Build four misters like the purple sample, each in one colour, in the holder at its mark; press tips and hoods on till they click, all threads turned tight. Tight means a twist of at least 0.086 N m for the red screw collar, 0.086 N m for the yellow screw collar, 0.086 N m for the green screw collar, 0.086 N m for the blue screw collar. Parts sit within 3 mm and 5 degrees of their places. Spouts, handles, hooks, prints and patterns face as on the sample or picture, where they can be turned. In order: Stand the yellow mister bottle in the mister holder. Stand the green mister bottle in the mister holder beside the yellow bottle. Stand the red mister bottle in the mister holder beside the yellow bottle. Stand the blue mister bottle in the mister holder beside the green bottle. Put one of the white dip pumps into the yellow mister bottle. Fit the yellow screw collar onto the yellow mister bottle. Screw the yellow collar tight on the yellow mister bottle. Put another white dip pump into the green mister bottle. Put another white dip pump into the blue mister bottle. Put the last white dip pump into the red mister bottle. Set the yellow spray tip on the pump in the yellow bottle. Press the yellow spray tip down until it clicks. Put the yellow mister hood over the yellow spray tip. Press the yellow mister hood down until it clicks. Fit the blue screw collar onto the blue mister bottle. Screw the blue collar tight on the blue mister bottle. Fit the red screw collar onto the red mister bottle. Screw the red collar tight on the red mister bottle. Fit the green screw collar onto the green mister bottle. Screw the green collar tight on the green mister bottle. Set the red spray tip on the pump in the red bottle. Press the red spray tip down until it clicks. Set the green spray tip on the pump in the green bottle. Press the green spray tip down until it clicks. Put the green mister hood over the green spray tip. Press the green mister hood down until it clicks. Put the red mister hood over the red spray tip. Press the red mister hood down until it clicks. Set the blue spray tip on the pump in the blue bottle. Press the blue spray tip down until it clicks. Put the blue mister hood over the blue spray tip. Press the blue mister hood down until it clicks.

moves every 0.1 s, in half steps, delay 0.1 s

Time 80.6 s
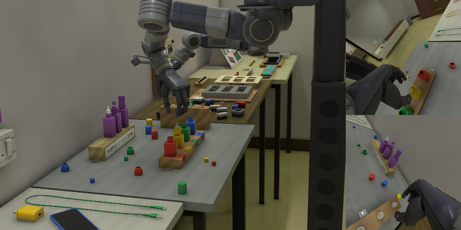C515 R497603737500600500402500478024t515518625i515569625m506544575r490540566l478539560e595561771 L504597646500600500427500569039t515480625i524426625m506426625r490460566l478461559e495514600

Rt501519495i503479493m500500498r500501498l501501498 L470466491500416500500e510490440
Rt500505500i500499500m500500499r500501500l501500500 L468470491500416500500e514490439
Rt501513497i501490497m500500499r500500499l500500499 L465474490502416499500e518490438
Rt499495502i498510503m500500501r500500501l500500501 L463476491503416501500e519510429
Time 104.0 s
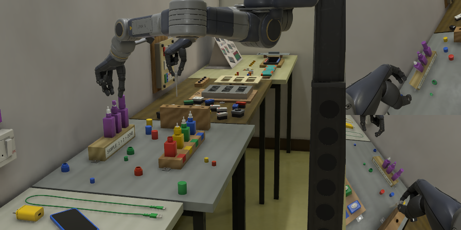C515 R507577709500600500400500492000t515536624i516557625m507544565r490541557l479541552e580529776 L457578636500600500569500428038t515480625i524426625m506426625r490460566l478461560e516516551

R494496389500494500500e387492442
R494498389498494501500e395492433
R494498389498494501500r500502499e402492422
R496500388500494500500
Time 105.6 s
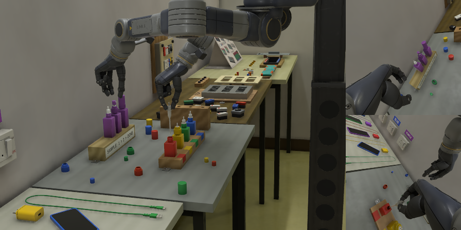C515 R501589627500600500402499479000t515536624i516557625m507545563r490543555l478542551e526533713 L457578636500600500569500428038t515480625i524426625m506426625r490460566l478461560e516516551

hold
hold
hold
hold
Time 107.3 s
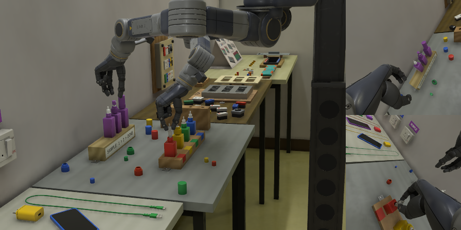C515 R501607628500600500402500479000t515536624i516558625m507545563r490543555l478542551e527542712 L457578636500600500569500428038t515480625i524426625m506426625r490460566l478461560e516516551

R501514502e502508499
R503506501e501502502
R503502501
hold
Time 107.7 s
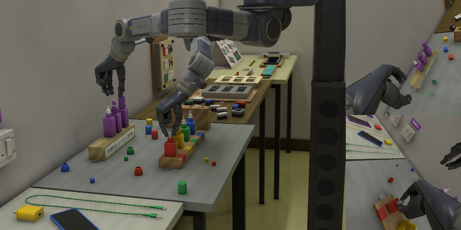C515 R500611628500600500402499479000t515536624i516558625m507545563r490543555l478542551e527544712 L457578636500600500569500428038t515480625i524426625m506426625r490460566l478461560e516516551

hold
R503498501t501508498i501492497
R503492501t500503499i500497499
R504472501t500499500i500501500
R507452502500498500500t500498500i500502500
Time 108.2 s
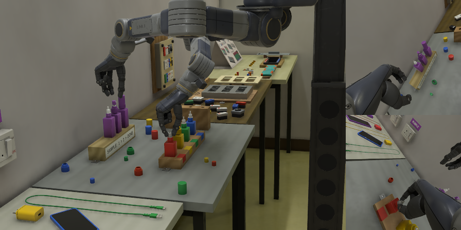C515 R500611628500600500402499479001t515535624i516558625m507545563r490543555l478542551e527543712 L457578636500600500569500428038t515480625i524426625m506426625r490460566l478461560e516516551

R524442503500492500500t500497500i499503500
R547448504500484500500t500496500i499504500e498470520
R573472506500478500500t500494500i499507500m500501503r500498504l500499504e500482521
R593500508502476499500m500499504l500499503e502498518
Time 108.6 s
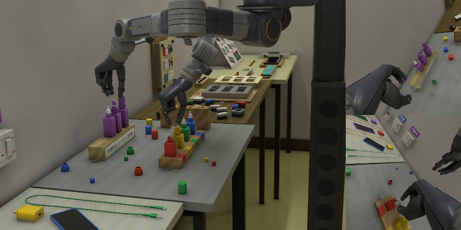C515 R506600628499600499404499473006t515532624i515561626m507545563r490543555l478542551e527538714 L457578636500600500569500428038t515480625i524426625m506426625r490460566l478461560e516516551

R597534509502474499500i500503500m500499508r500498507l501498506e504516511
R584560507500472500500m500500505r500500504l500499503e507534510
R560584504499476498500m499501504r500500504l500500503e509546510
R537596503499482498500m499500502l500500502e512548505
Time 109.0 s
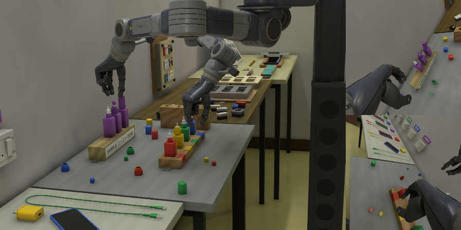C515 R526608630500600500412500452013t515528624i515567626m507544570r490541563l478539557e528544717 L457578636500600500569500428038t515480625i524426625m506426625r490460566l478461560e516516551

R518584503500490500500m500500502r500500502l501499502e511542501
R507562502500496500500m500500502r500500502l501500501e509532501
R503534501m500500502l501500501
Rr500499501
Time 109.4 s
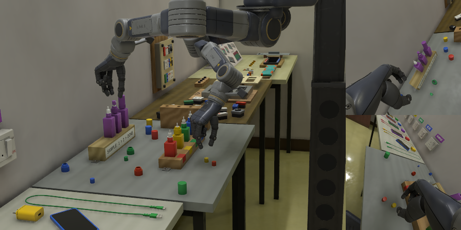C515 R530624630500600500416500446013t515527624i515567626m506544572r490541565l479539559e530551717 L457578636500600500569500428038t515480625i524426625m506426625r490460566l478461560e516516551

hold
Rm500500501
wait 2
R502514499
R500528500
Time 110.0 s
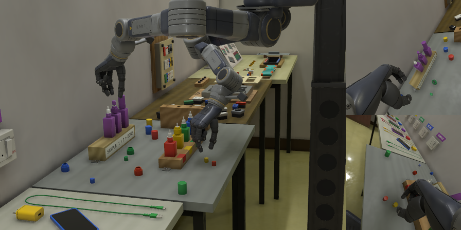C515 R529626630500600500416500446013t515527624i515567626m506544574r490540566l479539559e530551717 L457578636500600500569500428038t515480625i524426625m506426625r490460566l478461560e516516551

R500532500
R502528499
R502522499e503508495
R503516501
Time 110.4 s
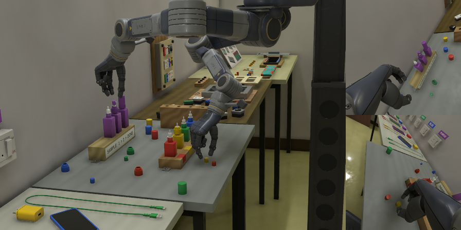C515 R529632630500600500416500446013t515527624i515567626m506544574r490540566l479539559e531555716 L457578636500600500569500428038t515480625i524426625m506426625r490460566l478461560e516516551

hold
R503502501
hold
hold
hold
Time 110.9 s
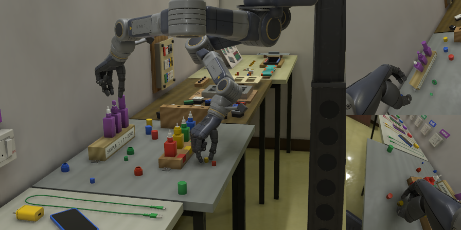C515 R529634630500600500416500446013t515527624i515567626m506544574r490540566l479539559e532556716 L457578636500600500569500428038t515480625i524426625m506426625r490460566l478461560e516516551

Rt500504500i500494500
R503500501
Rt500504500i500494500
Rt500503500i501494500
Rt500503500
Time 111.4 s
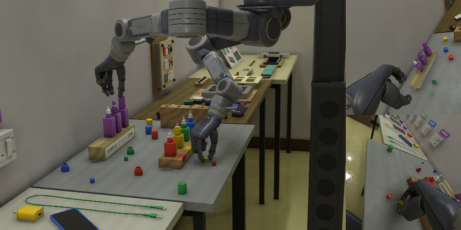C515 R529634630500600500416500446006t515532624i515560626m506544574r490540566l479539559e532556716 L457578636500600500569500428038t515480625i524426625m506426625r490460566l478461560e516516551

Rt500503500i500498499
Rt500503499i500495498m500500499
R503496501t501505499i501493498m500500497r500500497l500500498
R503476501
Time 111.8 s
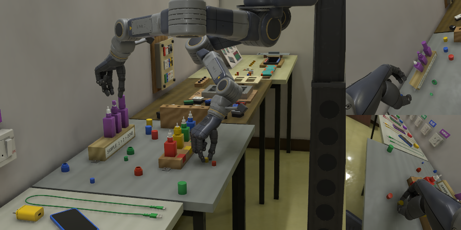C515 R529634630500600500416500446004t515532624i516558625m506544574r490540566l479539559e532556716 L457578636500600500569500428038t515480625i524426625m506426625r490460566l478461560e516516551

R501448502t501506498m500500497r500500497l500500497e490470507
R496420506500494500500m500500497r500500497e485446518
R487402512500486500500m500500497r500500497l501501498e486426528
R472402524500480500500e492412549
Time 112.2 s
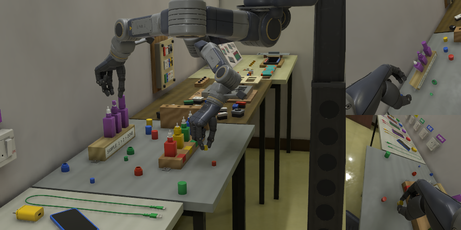C515 R527618631500600500418500442004t515532624i516557626m506544569r490540561l479540556e529545720 L457578636500600500569500428038t515480625i524426625m506426625r490460566l478461560e516516551

R458408534500476500500t500505499m500500497r500501498l500501498e504410566
R445420545500476500500e515408573
R435436552500476500500e525414565
R435456552500478500500e528430554
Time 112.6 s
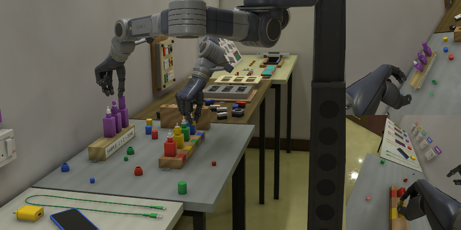C515 R517603639500600500428500430004t515532624i516557626m506544567r490541560l478541554e530530731 L457578636500600500569500428038t515480625i524426625m506426625r490460566l478461560e516516551

R441476546500484500500e524454541
R464500531500490500500e513486521
R485518513e503508510
R499518504e499510504
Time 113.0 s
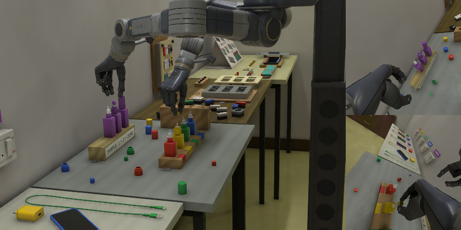C515 R507599647500600500436500423004t515532624i516557626m506544567r490541559l478541554e535520740 L457578636500600500569500428038t515480625i524426625m506426625r490460566l478461560e516516551

hold
hold
hold
hold
R501502497498506501500
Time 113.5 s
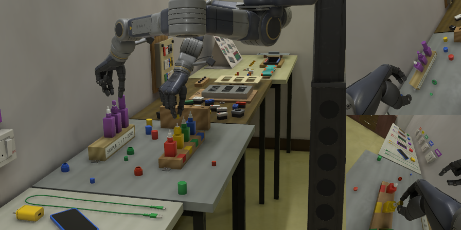C515 R506601647500600500436500423004t515532624i516557626m506544567r490541559l478541554e535521740 L457578636500600500569500428038t515480625i524426625m506426625r490460566l478461560e516515551

R500506494498510501500
R501510496t502506498r500501499
R502514499
R504518501
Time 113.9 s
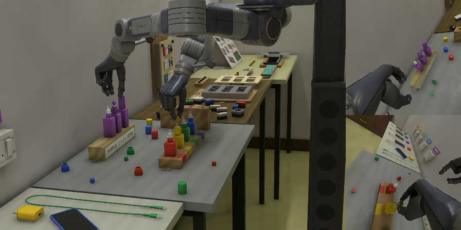C515 R506603646500600499433500426004t515532624i516557626m506544567r490541559l478541554e534524739 L457578636500600500569500428038t515480625i524426625m506426625r490460566l478461560e516515551

R504518501
R503512501
R503508501
Rt500505499
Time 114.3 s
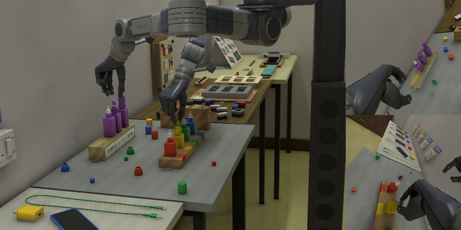C515 R506606646500600499433500426004t516532624i516557626m506544567r490542559l478541554e534527739 L457578636500600500569500428038t515480625i524426625m506426625r490460566l478461560e516515551

hold
hold
R503500501500492500500
R503500501500484500500
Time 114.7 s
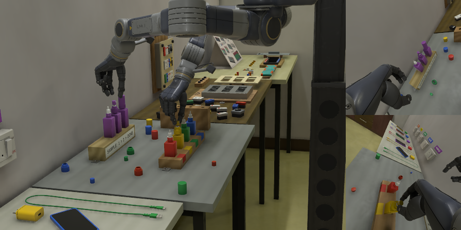C515 R506606646500600499434500425004t516532624i516557626m506544567r490542559l478541554e534527739 L457578636500600500569500428038t515480625i524426625m506426625r490460566l478461560e516515551

Re499482498
R503500501500496500500
hold
hold
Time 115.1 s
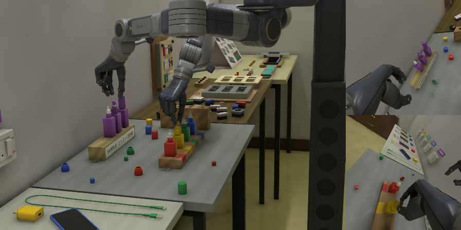C515 R506606646500600500439500421004t516532624i516557626m506544567r490542559l478541554e534524739 L457578636500600500569500428038t515480625i524426625m506426625r490460566l478461560e516516551

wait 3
R505502503
hold
R503502501
hold
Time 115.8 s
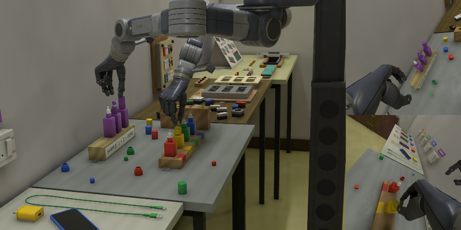C515 R506607646500600499439500421004t516532624i516557626m506544567r490542559l478541554e534524739 L457578636500600500569500428038t515480625i524426625m506426625r490460566l478461560e516516551

hold
Rt500503499i500497499
Rt500501500i500499500
Rt500499500i500501500
Rt500498500i500502500
Rt500496500i499504500
Rt500496500i499504500
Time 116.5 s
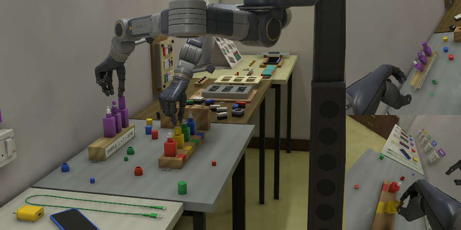C515 R506607646500600500439500421007t515530624i516559626m506544567r490542559l478541554e534525739 L457578636500600500569500428038t515480625i524426625m506426625r490460566l478461560e516516551

Rt500498500i499506500m500500502r500500501l500500501
Rt500501500m500499503r500498503l500500502
Rm500499505r500498503l500500503
Rm500500505r500498503l500500502
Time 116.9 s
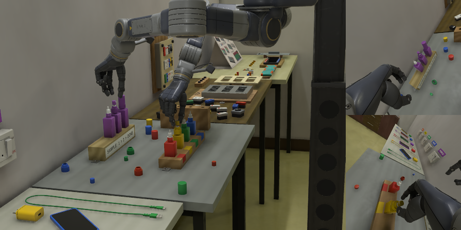C515 R506607646500600500439500421011t515528624i515564626m506544569r490540561l478540555e534525739 L457578636500600500569500428038t515480625i524426625m506426625r490460566l478461560e516516551

R503494501m500500503r500500502l500500502
R503484501m500500502r500500502
R504476501r500500502l500500501
R504478501m500500501r500501503l501499502
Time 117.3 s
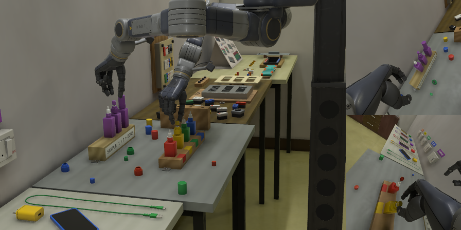C515 R506605646500600499439500421011t515528624i515565626m507543573r490539564l478540558e534524739 L457578636500600500569500428038t515480625i524426625m506426625r490460566l478461560e516516551

R503484501
hold
hold
hold
R503508501t500498500i500501499
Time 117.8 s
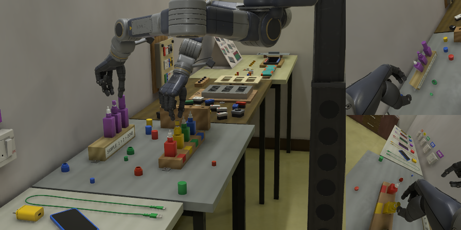C515 R506602646500600500439500421011t515528624i515565626m507543574r491540566l479539559e535521739 L457578636500600500569500428038t515480625i524426625m506426625r490460566l478461560e516516551

R503518501
R503518501i500501500
R503512501
R503506501
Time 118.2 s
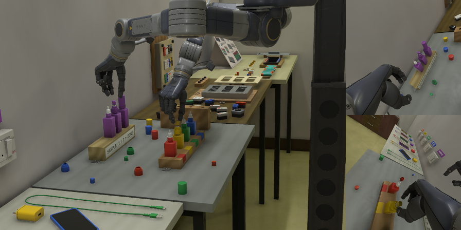C515 R506605646500600500439500421013t515527624i515566625m507543574r491540566l479539559e534524739 L457578636500600500569500428038t515480625i524426625m506426625r490460566l478461560e516516551

hold
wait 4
R501498502
hold
R503498501
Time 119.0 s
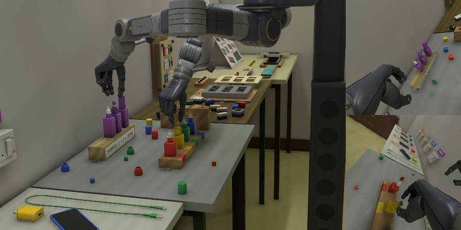C515 R506606646500600500439500421014t515527624i515566625m507543574r491540566l479539559e534525739 L457578636500600500569500428038t515480625i524426625m506426625r490460566l478461560e516516551

hold
hold
R504502501t500505500i500495500
hold
R504502501i501495500
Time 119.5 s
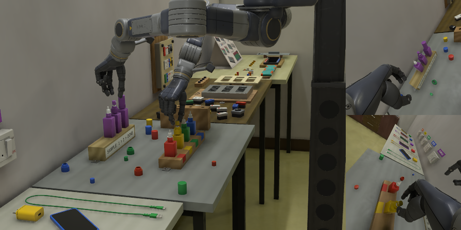C515 R506606646500600500439500421010t515529624i515564626m507543574r491540566l479539559e534525739 L457578636500600500569500428038t515480625i524426625m506426625r490460566l478461560e516516551

Rt500504500i501495500
Rt500504500i501495500
Rt500504500i500496500
Rt500502499i500497499
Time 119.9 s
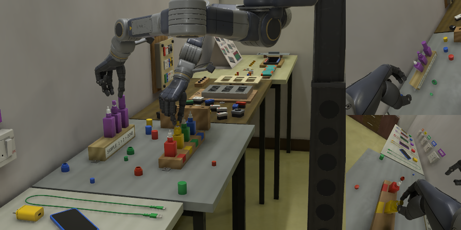C515 R506606646500600500439500421004t515533625i516559626m507543574r491540566l479539559e534525739 L457578636500600500569500428038t515480625i524426625m506426625r490460566l478461560e516516551

Rt501505498i501494497m500500497r500500497l500500498
R503500501501504502500i501494498
R503498501501508502500t501507498i501494498m500500497r500500497l500500497e498502494
R503498501500508500500m500500497r499500497
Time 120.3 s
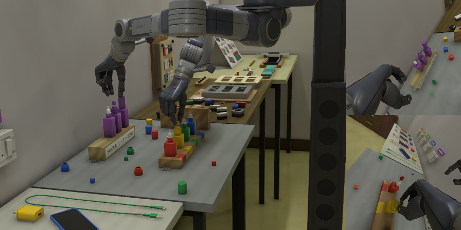C515 R506607646500600500437500422003t515533624i516558625m507543571r491540564l479540558e534525739 L457578636500600500569500428038t515480625i524426625m506426625r490460566l478461560e516516551

R503498501500508500500m500500497l500500498
Rt500506499m500500497r500500497l500501498
hold
hold
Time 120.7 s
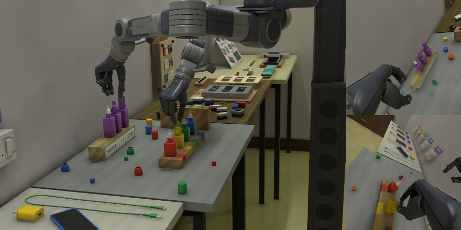C515 R506606646500600500434500425003t515533624i516558625m507544568r490540560l478540555e534526739 L457578636500600500569500428038t515480625i524426625m506426625r490460566l478461560e516516551

Ri501494499m500501499r500501499l500500499
Rt501505499i501496499m500500499
Rt500502500i500498500
Rt500499500i500500499m500499501r500499501l500500501
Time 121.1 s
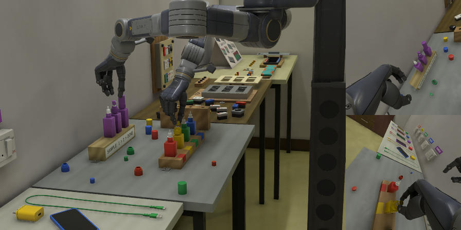C515 R506606646500600500434500425004t515533625i516558626m507544567r490541559l478540554e534526739 L457578636500600500569500428038t515480625i524426625m506426625r490460566l478461560e516516551

Rt500498500i500502500m500500501
Rt500497500i499503500
Rt500496500i499504500
Rt500497500i499504500m500500501r500500501
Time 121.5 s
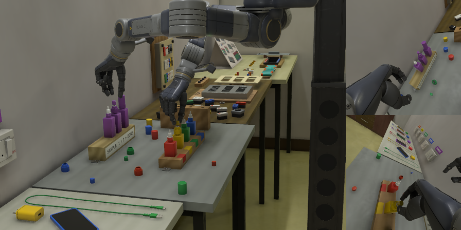C515 R506606646500600500434500425008t515530625i516561626m507544568r490540560l478540555e534526739 L457578636500600500569500428038t515480625i524426625m506426625r490460566l478461560e516516551

Ri500504500m500499503r500500502l500500502
Rm499500505r500501503
Rt501500500r500501503
R503498501m500500502r500500502l500500502
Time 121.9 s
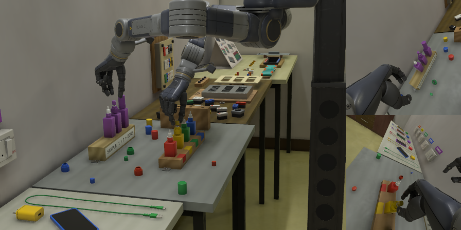C515 R506606646500600500434500425012t515528625i516565626m506543572r490541563l478540556e534526739 L457578636500600500569500428038t515480625i524426625m506426625r490460566l478461560e516516551

R503488501m500500502r500500502
R503478501r500499502l501499503
R504478501
R504482501
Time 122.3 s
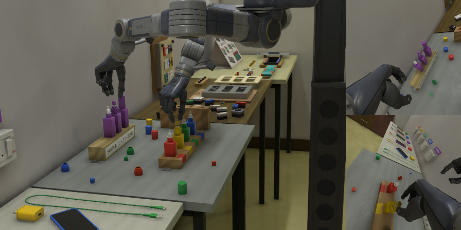C515 R506603646500600500434500425012t515528625i516565626m506543574r490540565l478540559e534524739 L457578636500600500569500428038t515480625i524426625m506426625r490460566l478461560e516516551

hold
hold
hold
R501500502t500506500i500495500
R499500503
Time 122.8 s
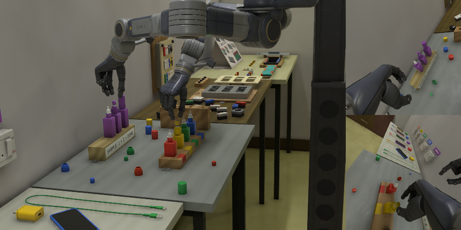C515 R506602646500600500434500425012t515528625i516565626m506543574r490540566l479539560e535523739 L457578636500600500569500428038t515480625i524426625m506426625r490460566l478461560e516516551

R499500503t499506500i500494500
Rt499505500i500494500
R503500501t500505500i501494500
Rt500506500i501494500
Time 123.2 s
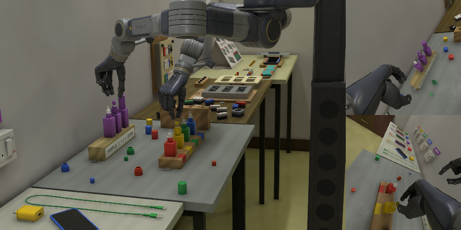C515 R506602647500600500434500425002t515535625i516559626m506543574r490540566l479539560e535523739 L457578636500600500569500428038t515480625i524426625m506426625r490460566l478461560e516516551

R503504501t500506500i501494500
R503510501t500503499i500496499
R503514501t501508497i501491497m500500499l500500499
R504514501t501509497i501492497m500500497r500500497l500500497e496502495
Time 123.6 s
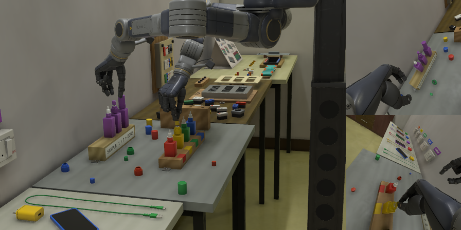C515 R506603647500600500434500425000t515540625i517552626m506543574r490540566l479539560e535524739 L457578636500600500569500428038t515480625i524426625m506426625r490460566l478461560e516516551

R505514503t500506499i500498500e498504492
R503520503t501508498i500497499r500501498
R503522503t501506499i500499500m500500501r499501500l500500501
R503526503t502506499i500498500r500501502
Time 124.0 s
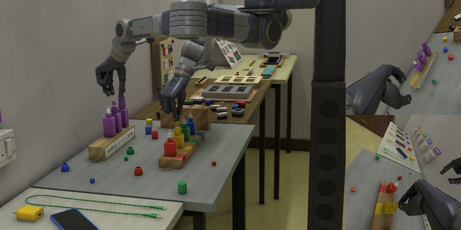C515 R506604646499600499434499425000t513540625i517550625m506543571r491540563l479539557e534524739 L458578636500600500569500428038t515480625i524426625m506426625r490460566l478461560e516517551

R503526503t502511497i501493497r500500501
R505526503t506525490i505476488m500500497r500500497l501500498
Rt505524490r500500497
R504526501i504477489m500500497r500500497l501501498
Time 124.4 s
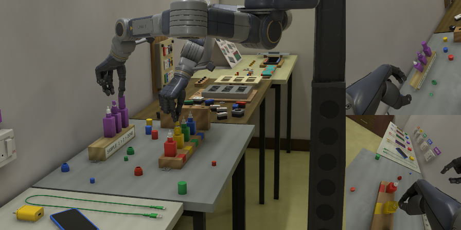C515 R506605647499600499434499425000t512542624i517551625m506544572r490540563l479539558e534525739 L458578637500600500569500428038t515480625i524426625m506426625r490460566l478461560e516517551

Rm500500497r500500497l500501498
hold
Rm500500497r500500497l500500498
R504532501
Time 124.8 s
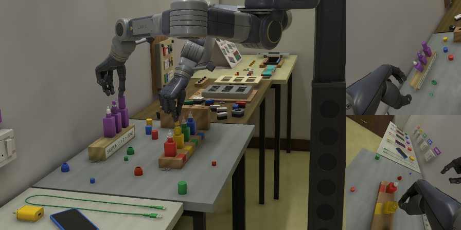C515 R505605646499600499434499425000t512542624i517549625m506544567r490540559l479540554e534525739 L458578637500600500569500428038t515480625i524426625m506426625r490460566l478461560e516517551

R504536501m500500497r500501498l500501498
R505538503
R505540503
R504542501m500501499r499501499l500501498
hold
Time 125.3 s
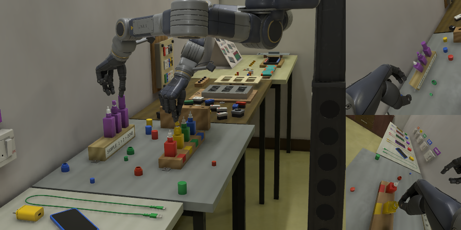C515 R506605646498600499434498425000t512542624i518549625m506544564r490541557l478541552e534525739 L458578637500600500569500428038t515480625i524426625m506426625r490460566l478461560e516517551

hold
R505536503
R505530503
R504526501
R504520501
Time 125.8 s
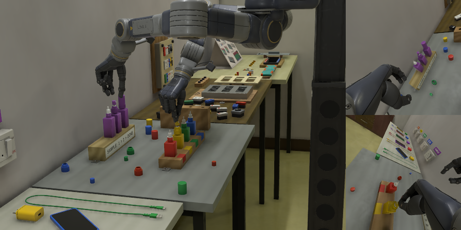C515 R505605646499600499434499425000t512542624i518549625m506545563r490542556l478542551e534525739 L458578637500600500569500428038t515480625i524426625m506426625r490460566l478461560e516517551

R505514503
R504510501r500501499
R504504501
R504498501
